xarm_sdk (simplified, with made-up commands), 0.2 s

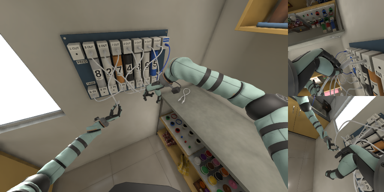R 455 -5 1178, -1 1 -100, 21 98 0, 31, tips 13 9 104, 13 69 105, 5 36 62. L 538 216 1042, 69 -22 69, -23 84 50, 3, tips 12 -29 105, 17 -46 105, 3 -42 106. Base. Head 4 38. Camera 94 7 1504, 77 5 -64, 7 -100 0
right.set_servo_cartesian([455.4, -5.1, 1178.4, 179.8, -0.9, 167.8])
right.set_gripper_position(327)
right.move_thumb(12.8, 9.1, 104.2)
right.move_index(12.6, 69.1, 105.2)
right.move_middle(5.3, 36.3, 61.9)
left.set_servo_cartesian([537.7, 215.7, 1042.0, 35.8, 32.0, 36.0])
left.set_gripper_position(28)
left.move_thumb(12.2, -28.5, 104.8)
left.move_index(17.1, -45.6, 105.1)
left.move_middle(2.6, -41.9, 105.7)
base.move(0.0, 0.0, 0.0)
head.move(4.0, 37.9)

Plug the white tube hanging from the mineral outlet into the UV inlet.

right.set_servo_cartesian([455.8, -5.4, 1178.2, 179.7, -0.9, 167.8])
right.set_gripper_position(332)
right.move_thumb(12.8, 8.9, 104.9)
right.move_index(13.2, 69.4, 105.3)
right.move_middle(5.3, 36.3, 61.2)
left.set_servo_cartesian([525.1, 243.7, 1048.4, 31.3, 25.7, 42.8])
left.set_gripper_position(0)
left.move_thumb(13.8, -36.4, 102.1)
left.move_index(16.9, -40.7, 103.3)
left.move_middle(3.2, -38.2, 103.7)
base.move(0.0, 0.1, 0.0)
